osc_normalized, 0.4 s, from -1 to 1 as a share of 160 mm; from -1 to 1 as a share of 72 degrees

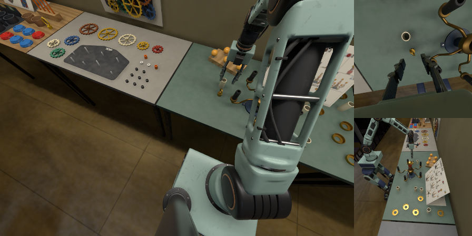R 542 118 149, -1 0 -100, 5 -100 0, 54. Base. Camera -24 161 683, 40 18 -90, 42 -91 0

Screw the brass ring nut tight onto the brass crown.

[-0.001, 0.008, -0.326, 0.002, 0.002, 0.032, 0.22, 0.000, 0.000, 0.000]
